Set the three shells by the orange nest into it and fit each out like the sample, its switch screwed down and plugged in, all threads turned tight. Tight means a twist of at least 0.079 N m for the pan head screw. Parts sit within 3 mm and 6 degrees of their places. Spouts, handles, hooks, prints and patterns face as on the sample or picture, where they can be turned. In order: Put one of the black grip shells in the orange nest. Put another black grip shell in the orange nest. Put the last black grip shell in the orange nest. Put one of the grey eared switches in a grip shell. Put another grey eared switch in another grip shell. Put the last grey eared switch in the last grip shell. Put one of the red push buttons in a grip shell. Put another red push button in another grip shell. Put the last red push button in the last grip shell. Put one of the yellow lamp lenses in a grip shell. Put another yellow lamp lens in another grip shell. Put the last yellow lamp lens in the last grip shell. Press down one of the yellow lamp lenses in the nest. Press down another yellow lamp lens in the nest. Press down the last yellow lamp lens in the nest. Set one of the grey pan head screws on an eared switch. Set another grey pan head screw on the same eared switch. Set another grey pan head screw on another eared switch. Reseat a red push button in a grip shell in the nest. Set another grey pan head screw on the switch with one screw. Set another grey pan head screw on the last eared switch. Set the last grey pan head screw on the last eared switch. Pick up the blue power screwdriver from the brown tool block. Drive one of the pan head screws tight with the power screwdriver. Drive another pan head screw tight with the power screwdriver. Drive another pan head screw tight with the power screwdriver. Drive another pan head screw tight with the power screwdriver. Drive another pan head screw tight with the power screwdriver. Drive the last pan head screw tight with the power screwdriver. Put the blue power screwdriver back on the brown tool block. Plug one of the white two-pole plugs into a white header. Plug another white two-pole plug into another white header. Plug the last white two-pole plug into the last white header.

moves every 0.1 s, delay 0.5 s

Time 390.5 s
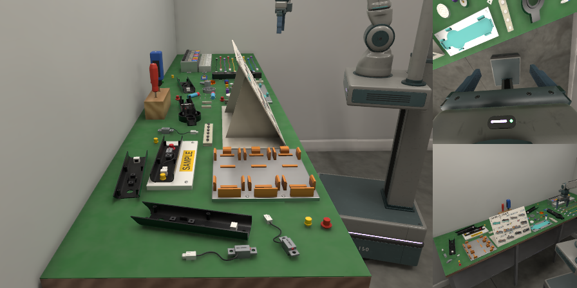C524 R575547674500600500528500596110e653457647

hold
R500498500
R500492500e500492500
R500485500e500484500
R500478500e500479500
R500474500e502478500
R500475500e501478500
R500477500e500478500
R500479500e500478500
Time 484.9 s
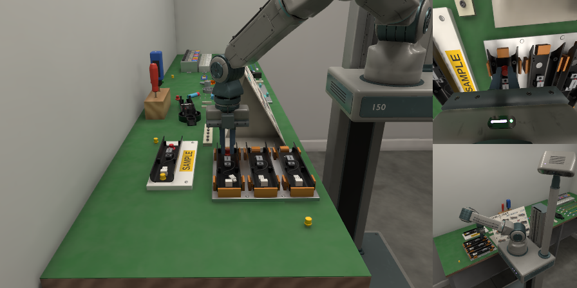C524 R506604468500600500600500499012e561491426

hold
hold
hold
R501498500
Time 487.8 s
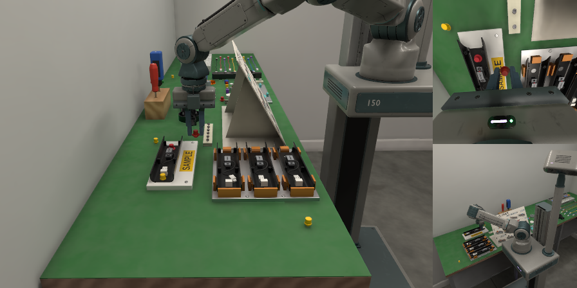C524 R485593480500600500600500499021e553493443

B430500504
B432500504
B436500505
B442500506
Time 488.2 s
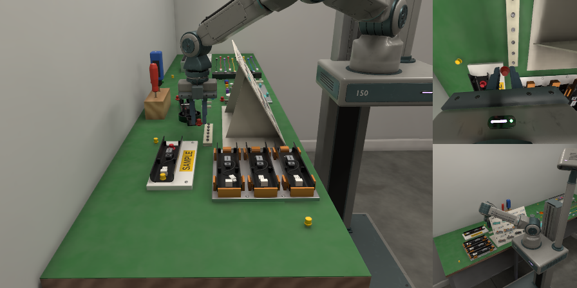C524 R486593503500600500600500501021e556493466

B449500505
B458500504
B467500503
B477500502
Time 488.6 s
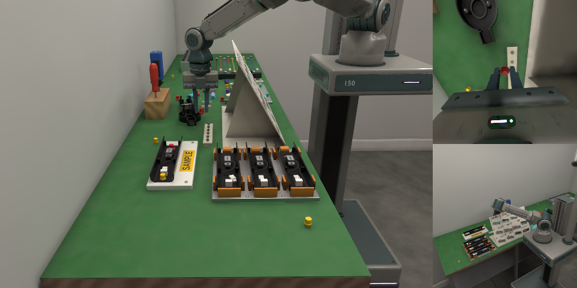C524 R487593530500600500600500502021e557493494

B488500501
hold
hold
hold
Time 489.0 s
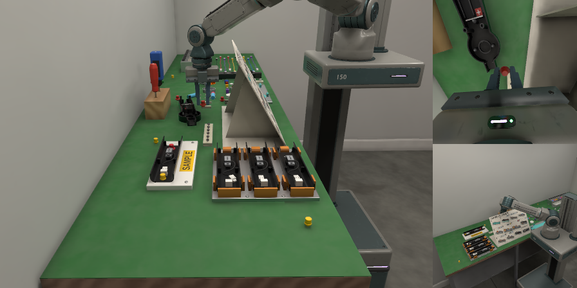C524 R488593549500600500600500504021e558493515

hold
hold
hold
R497500507
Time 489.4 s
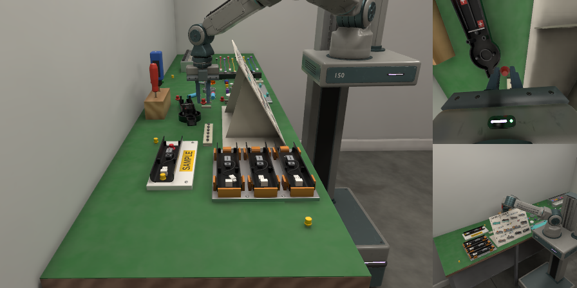C524 R488593553500600500600500504021e559493522

R493501517500499500500
R488502531500498500500
R483503543500497500500
R480503551500497500500e473509530
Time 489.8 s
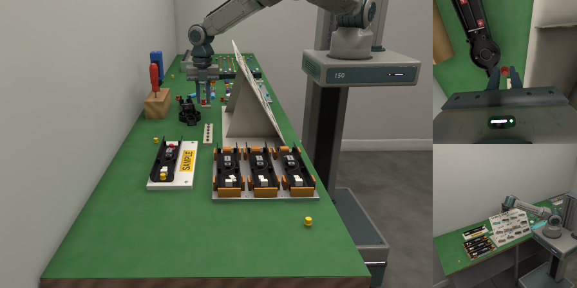C524 R488593552500600500600500504021e559493521

R479503553500497500500e473510533
R478503553500497500500e474511536
R478503553500497500500e475512538
R478503553500497500500e476513541
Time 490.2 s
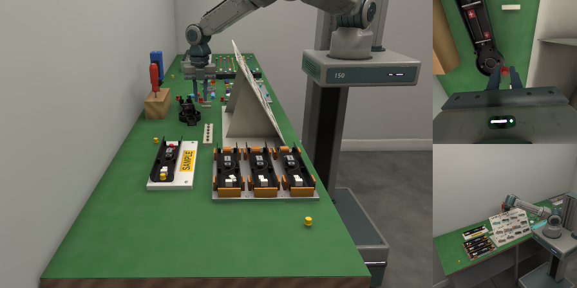C524 R485593562500600500600500506021e555494525

R478503553500497501500e478514542
R478503553500497501500
R476503551
R474504545500499500500
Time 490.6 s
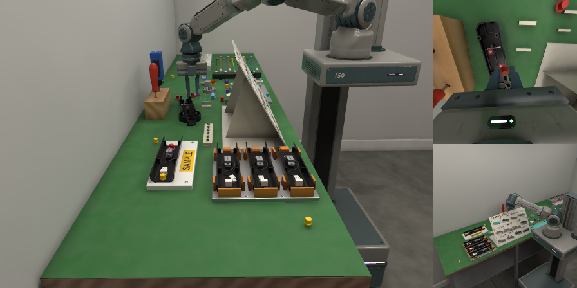C524 R476595584501600500599499510021e544498540

R475506537
R484509522
R494511508
R498508499
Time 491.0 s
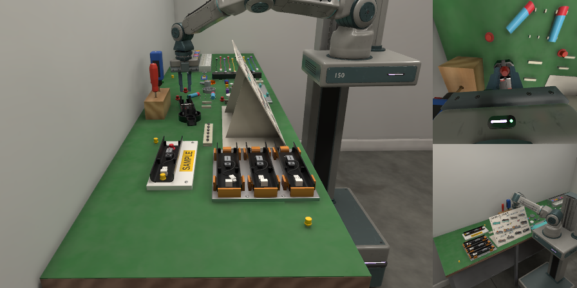C524 R467596606500600500599500515021e535504558

hold
hold
R501500501
hold
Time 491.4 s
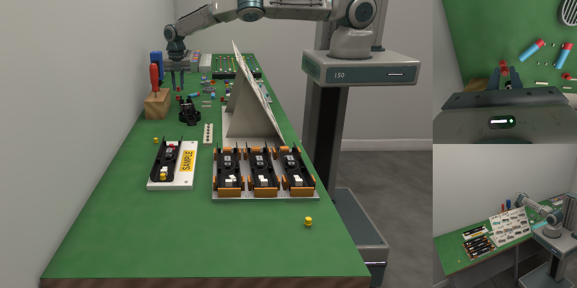C524 R459599620501600500599499515021e530513576

R500504500
R499509500500499500500
R498514500
R498514500
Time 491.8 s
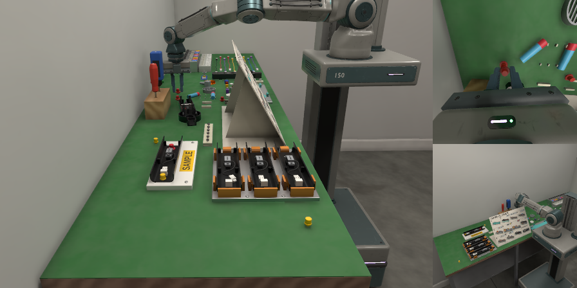C524 R458601619500600500599500515021e530514577

R500512500
R500511500
R500508500500500500490
R500505500500500501490
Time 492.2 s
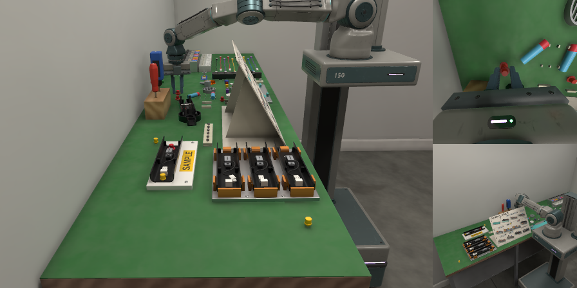C524 R458603619500600500599500516021e530515577

R500504500500500501490
R500504500500500500500
hold
hold
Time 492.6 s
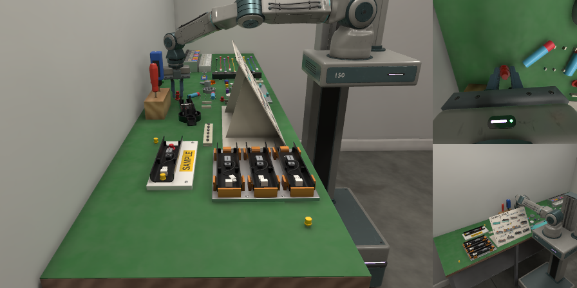C524 R458607619500600500599500516022e530518579

R500502500
R500501500500500500510
R500500500500500500506
hold
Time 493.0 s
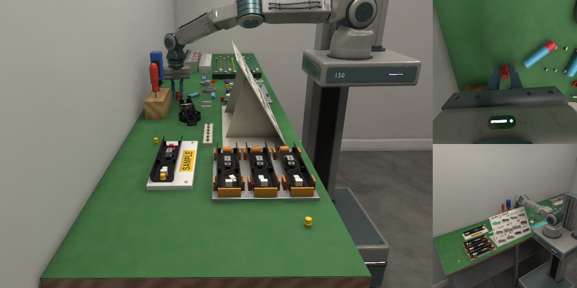C524 R458607619499600500599501516021e530518579

R501495500e499501497
R501491500
R500490499
R500490499
R500495500
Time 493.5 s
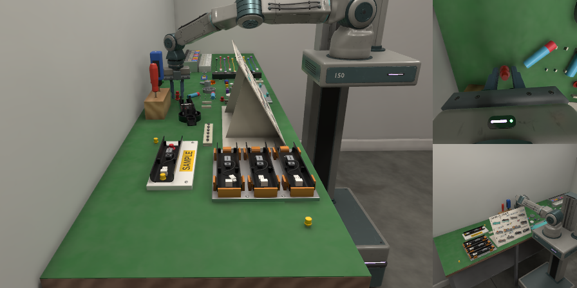C524 R458607619500600500599500516027e530518579

hold
hold
R501500501500500500473
hold
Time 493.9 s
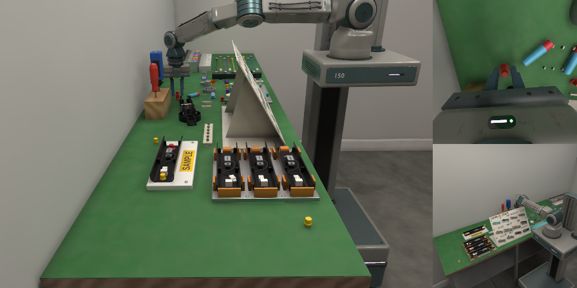C524 R458604619499600500599501516027e530517577

R500499500
hold
hold
hold
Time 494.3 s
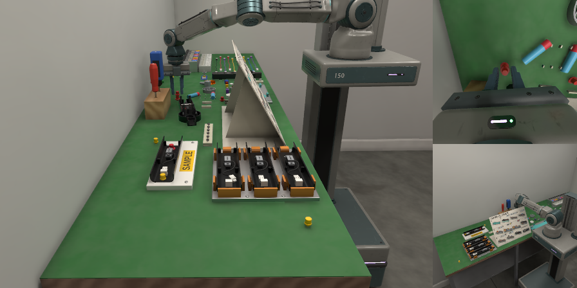C524 R458603619500600500599500516027e530516577

hold
R500496500
R500490500
R500483500
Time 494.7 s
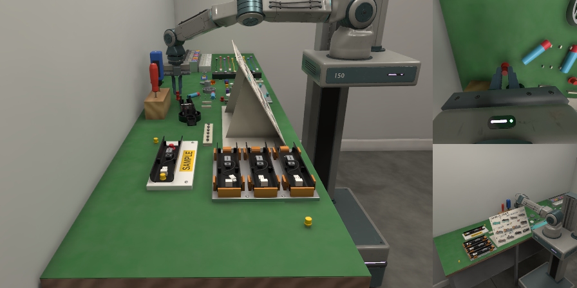C524 R458603619500600500599500516012e530516577

R500480500
R500483500
R500488500
hold
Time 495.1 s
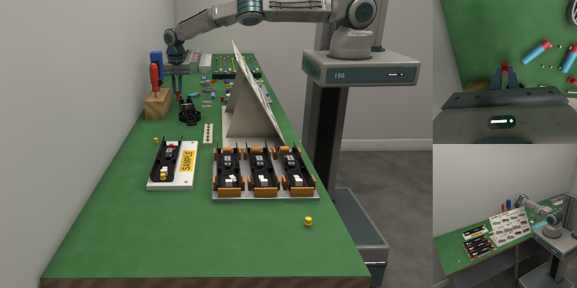C524 R458602619500600500599500516012e530516577

hold
hold
hold
hold
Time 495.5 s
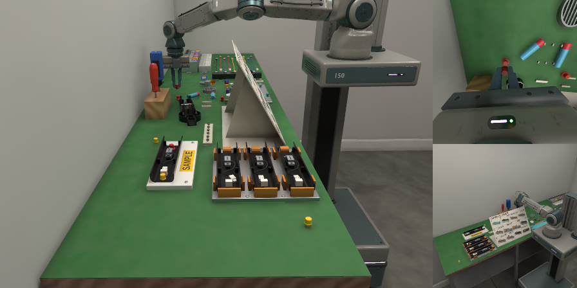C524 R458595619499600500599501516012e530511576

Re500493505
Re500486511
Re502481514
Re501484515
Re502485516
R500499500e502487516
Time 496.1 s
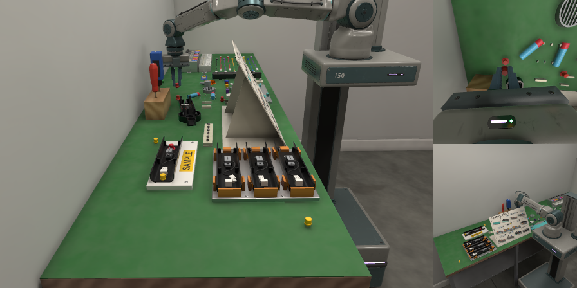C524 R458594619500600500599500516012e530511576

Re502488517
Re502489518
Re502490518
hold
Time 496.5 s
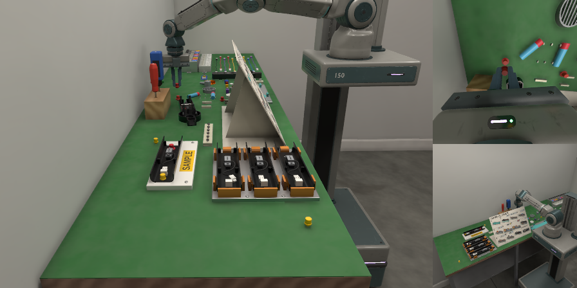C524 R458594619500600500599500516012e531504581

hold
hold
R508500500
R517500499500501500500
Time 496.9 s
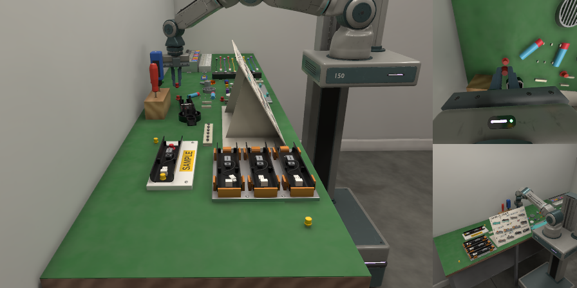C524 R458594619500600500599500516012e532499588

R531499498
R542499496500501500500
R547499491500502500500
R545499486
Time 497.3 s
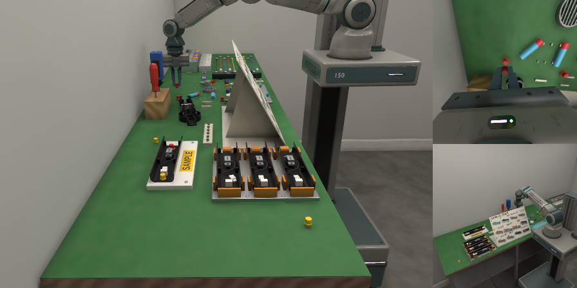C524 R458594619500600500599500516012e532498591

R538499480500501499500
R531499474500502499500e513478486
R524500466
R518500460
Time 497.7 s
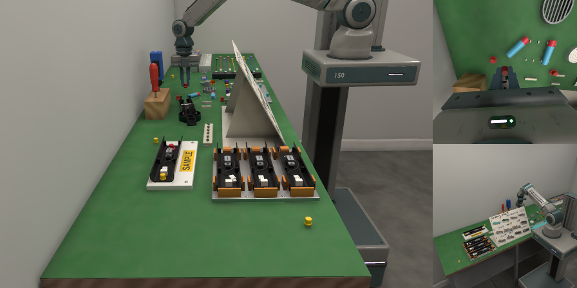C524 R469594618499600500599501515012e536486587

R511500453500501499500
R505500448500502500500
R501500445500502500500
R500500444500502500500
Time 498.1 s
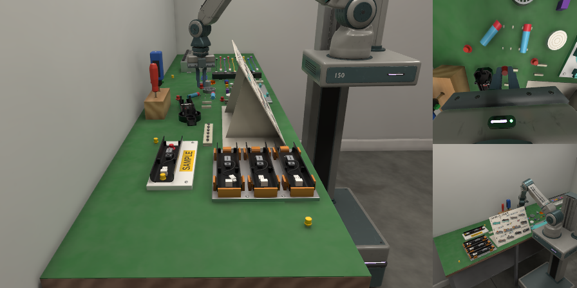C524 R486594610499600500599501513012e541473581

R500500444
R500500444500501500500
R499500444499501500500
R500500443499502500500
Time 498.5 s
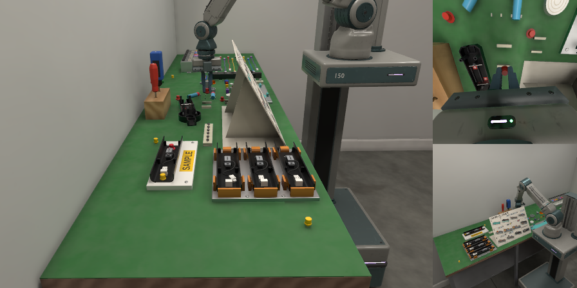C524 R491594591500600500599500511012e545470570

R499500443
R500500443500502500500
R500500443
R500500444500501500500
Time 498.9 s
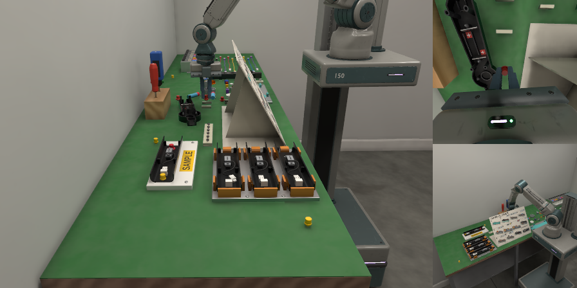C524 R490594567500600501600500509012e549471555

R500500444500501500500
R500500444500502500500
R500500444
R500500444499501500500
